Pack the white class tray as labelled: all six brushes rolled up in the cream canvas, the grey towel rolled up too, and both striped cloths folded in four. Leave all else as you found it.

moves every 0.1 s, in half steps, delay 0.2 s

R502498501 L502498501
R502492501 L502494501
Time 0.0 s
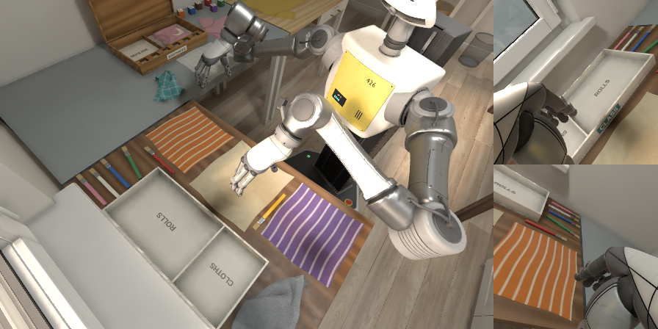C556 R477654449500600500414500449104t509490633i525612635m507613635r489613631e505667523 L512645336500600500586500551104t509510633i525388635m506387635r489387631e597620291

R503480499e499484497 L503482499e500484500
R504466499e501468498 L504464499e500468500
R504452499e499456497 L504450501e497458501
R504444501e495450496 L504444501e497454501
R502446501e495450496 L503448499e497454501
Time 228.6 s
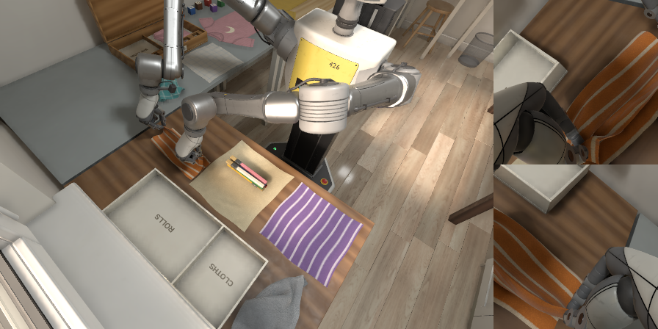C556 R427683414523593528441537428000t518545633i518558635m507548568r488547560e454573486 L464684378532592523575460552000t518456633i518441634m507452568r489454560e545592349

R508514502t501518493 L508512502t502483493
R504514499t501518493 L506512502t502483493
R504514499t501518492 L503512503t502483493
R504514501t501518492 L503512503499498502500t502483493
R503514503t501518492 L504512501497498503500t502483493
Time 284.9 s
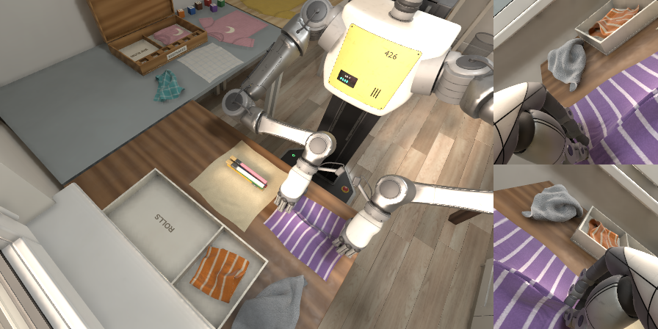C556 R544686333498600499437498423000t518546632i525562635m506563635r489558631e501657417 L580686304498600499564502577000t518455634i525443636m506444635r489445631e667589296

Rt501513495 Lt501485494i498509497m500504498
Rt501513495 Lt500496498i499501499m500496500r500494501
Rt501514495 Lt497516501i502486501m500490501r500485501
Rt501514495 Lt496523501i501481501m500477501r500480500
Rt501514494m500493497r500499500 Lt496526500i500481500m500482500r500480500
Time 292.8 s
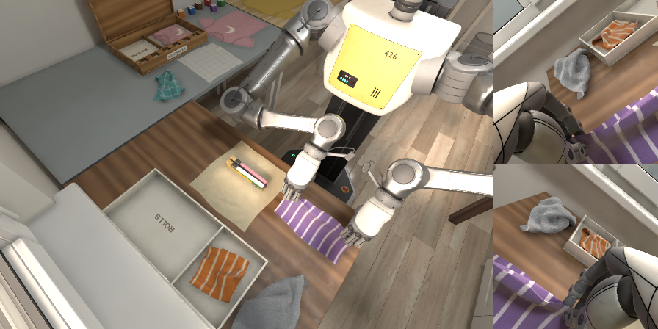C556 R547671337499600499436499423000t518546632i525562635m506563635r489557631e498649412 L582672308500600499564501577000t518453632i525438635m506438635r489443631e671579299

R507466511t501515494e482452486 L507468511t501486494i498512495r500501500
R505468510t501515494e483454488 L503470511503500499500t501486494e483438513
R503476509t501515494e488464492 L504476508t501486494e464410520
R500486506t501515494e493482496 L501484503t501487494i499512496e474440515
Rt501515494e498496499 L501494503t501487494e490482505
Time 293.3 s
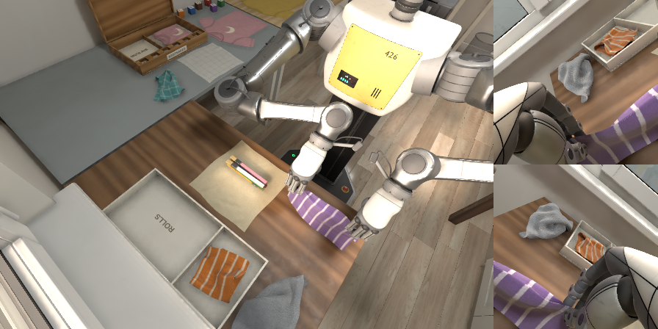C556 R548663339500600500436500423000t518546632i525562635m506563635r489557631e494637408 L584664310500600500564500577000t518453632i524438635m506438635r489444631e670566302

Rt501515494 Lt501486494e494498500
R501500503t501515494 Lt501486494
Rt501515494 Lt501486494
Rt501515494 Lt501486494
R500498506t501515494 Lt501486494
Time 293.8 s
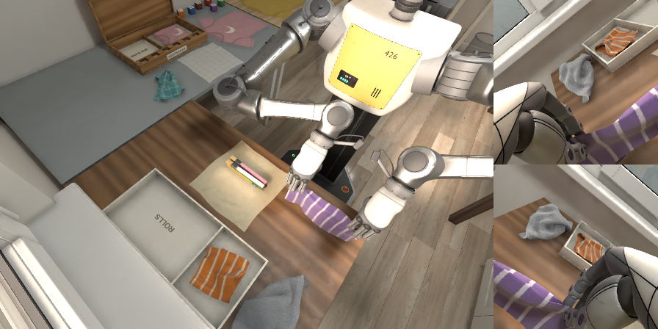C556 R548662339500600500436500423000t518546632i525562635m506563635r489557631e494636408 L584664310500600501564499577000t518453632i525439635m506438635r489444631e669563303

Rt501515494 L499498504t501486494
Rt501515494 Lt501486494
Rt501515494 Lt501486494
Rt501515494 Lt501486494
Rt501515494 Lt501486494
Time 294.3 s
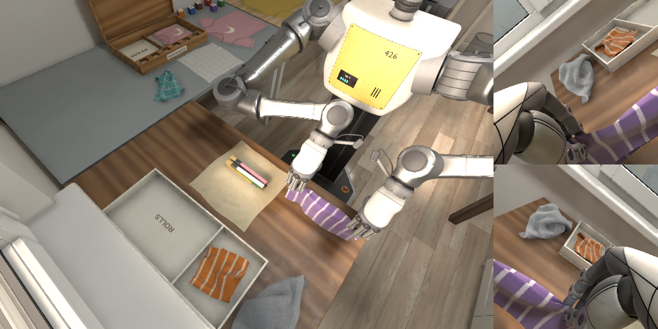C556 R548662340500600500436500423000t518546632i525562635m506563635r489557631e494637408 L584664310500600501564499577000t518453632i525439635m506438635r489444631e669563303

Rt501515494 Lt501486494
Rt501515494 Lt501486494
Rt501515494 Lt501486494
Rt501515494 Lt501486494
Rt501515494 Lt501486494
Rt501515494 Lt501486494
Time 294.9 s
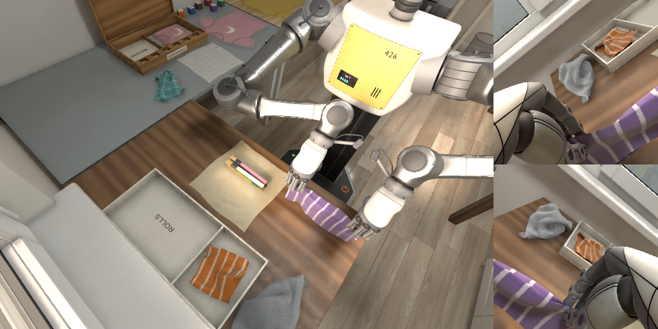C556 R548662340500600500436500423000t518546632i525562635m506563635r489557631e494637408 L584664310500600501564499577000t518453632i525439635m506438635r489444631e669563303

Rt501515494 Lt501486494
Rt501515494 Lt501486494
Rt501515494 Lt501486494
Rt501515494 Lt501486494
Rt501515494 Lt501486494
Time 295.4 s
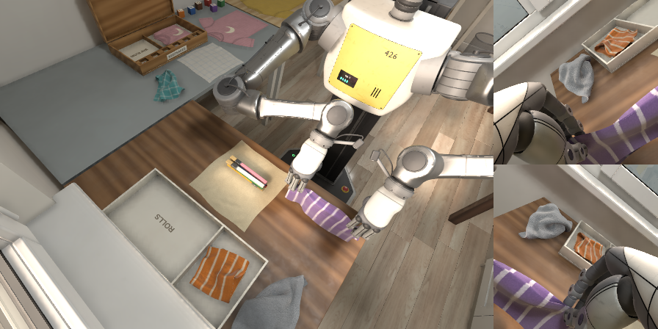C556 R548662340500600500436500423000t518546632i525562635m506563635r489557631e494637408 L584664310500600501564499577000t518453632i525439635m506438635r489444631e669563303

Rt501515494 Lt501486494
Rt501515494 Lt501486494
R496506499501500498500t501515494e495494503 L496504499t501486494
R490514493t501515494e490488505 L492512493t501486494e490516493
R487520489503500499500t501515494e486480504 L487518487501500498500t501486494e489522490
R487520487503500497500t501515494e484470503 L488518486503500497500t501486494e488522492
R487518487504500495500t501515494e483464501 L487518487505500497500t501486494e489522490
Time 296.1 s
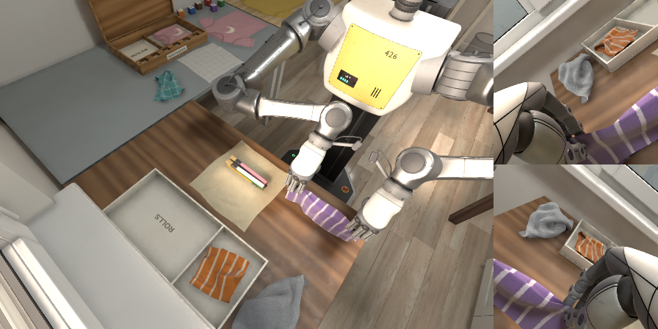C556 R547665339500600501436501423000t518546632i525562635m506563635r489557631e492634408 L582666309501600501564499577000t518453632i525439635m506438635r489444631e668566302

R485520487t501515494e487476502 L487518487503500497500t501486494e491526489
R485520487503500497500t501515494e494494504 L488520486503500497500t501486494e486524491
R485520487504500495500t501515494e499504504 L486520485506500496500t501486494e479514493
R484520484506500494500t501515494m500493497 L484518484506500496500t501486494
R482522484506500494500t501515494 L484518484506500496500t501486494
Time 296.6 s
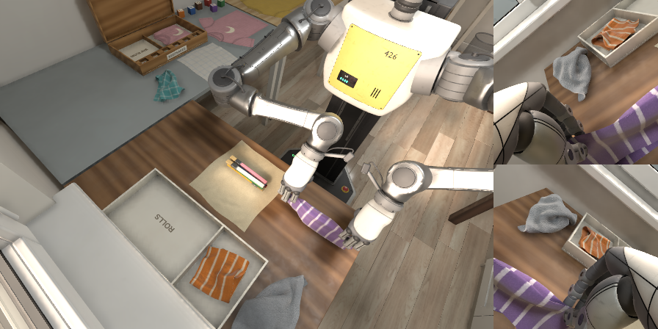C556 R544671334504600505437506423000t518546632i525562635m506563635r489557631e490629409 L579672304504600505564493577000t518453632i525439635m506438635r489444631e665571300

R485520482506500494500t501515494 L482520484508500494500t501486494e477518493
R485522482507500492500t501515494 L485520482509498492500t501486494e477520493
R484522484509500492500t501515494 L485518482509500492500t501486494
R484520484509500492500t501515494 L484518484508500494500t501486494
R486518485509500492500t501515494 L483518486509500492500t501486494
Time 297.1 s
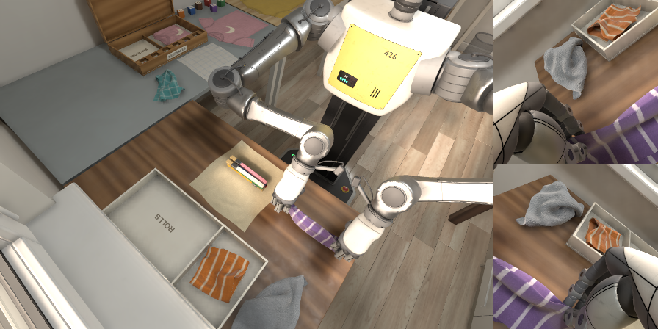C556 R539677329510599512437516424000t518546632i525561635m507563635r489557631e490631409 L575678299510599513563483576000t518453632i525439635m506438635r489444631e659574298

R485518487509500492500t501515494 L486518485509500490500t501486494
R485518487509500490500t501515494 L487518483509500490500t501486494
R485520487511500491500t501515494 L488518486509500490500t501486494e463506498
R488518486511500491500t501515494 L487516487509500490500t501486494e461514498
R488516486509500490500t501515494 L487516487511500491500t501486494e463514498
